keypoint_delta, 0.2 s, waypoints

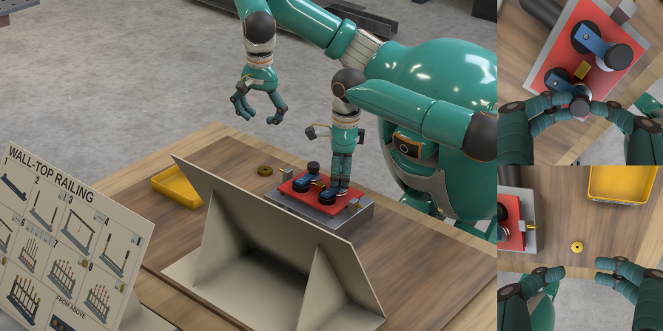R 39 923 1711, 2 100 1, -84 2 54, 38, tips 0 -28 130, 12 27 131, -12 27 131. L 215 975 1532, 0 100 0, 16 0 99, 19, tips 0 20 129, 12 -18 130, -12 -15 130. Base. Camera 1082, 1 52 85, 100 -1 0

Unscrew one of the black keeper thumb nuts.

R499500500505500497497501502t500500500i500500500m500500500 L498499500485501483515501515t500494497i500504498m500502499 B500500500
